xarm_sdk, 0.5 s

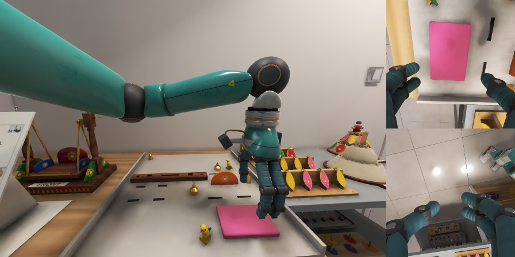R 363 -407 328, 1 1 -100, -65 76 0, 29, tips 0 -24 145, 12 23 146, -12 23 147. L 444 154 94, 0 0 -100, 67 75 0, 85, tips 0 52 146, 12 -51 147, -12 -51 147. Base. Head 46 11. Camera 173 66 285, 68 70 -20, 72 -70 0
right.set_servo_cartesian([362.9, -407.3, 327.6, 179.9, 1.0, -139.6])
right.set_gripper_position(198)
right.move_thumb(0.0, -23.7, 145.3)
right.move_index(11.5, 22.7, 146.3)
right.move_middle(-11.5, 22.9, 146.7)
left.set_servo_cartesian([443.8, 153.6, 94.0, 179.8, -0.1, 138.2])
left.set_gripper_position(576)
left.move_thumb(0.0, 51.6, 145.6)
left.move_index(11.5, -50.9, 146.9)
left.move_middle(-11.5, -50.9, 146.9)
base.move(0.0, 0.0, 0.0)
head.move(45.7, 11.5)

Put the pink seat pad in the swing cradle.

right.set_servo_cartesian([362.5, -406.9, 327.4, 179.9, 1.0, -139.6])
right.set_gripper_position(201)
right.move_thumb(0.0, -23.9, 145.6)
right.move_index(11.5, 23.0, 146.4)
right.move_middle(-11.5, 23.3, 146.8)
left.set_servo_cartesian([443.9, 147.6, 91.1, 180.0, 0.1, 138.2])
left.set_gripper_position(578)
left.move_thumb(0.0, 51.9, 145.5)
left.move_index(11.5, -51.3, 146.9)
left.move_middle(-11.5, -51.2, 146.9)
base.move(0.1, 0.0, 0.0)
head.move(45.6, 11.5)
